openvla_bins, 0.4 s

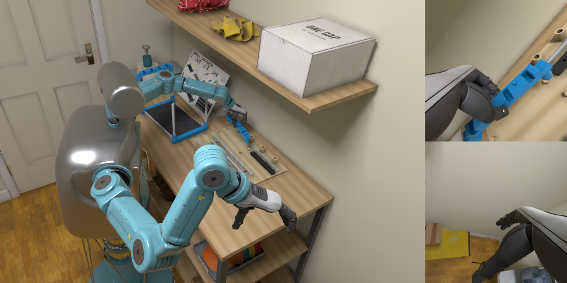R 113 189 751, 5 78 62, 100 -3 -5, 96, tips 15 -12 123, 21 106 124, 4 106 125. L 137 -90 1756, -4 78 62, -93 20 -31, 18, tips 16 -28 124, 21 -61 125, 4 -61 126. Base. Camera 1122, 4 -78 -62

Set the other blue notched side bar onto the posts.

128 128 128 128 128 128 255 128 128 128 128 128 128 128 128 128 104 92 92 127 171 161 10 127 129 128 128 128 128 128 128 128 128 128 128
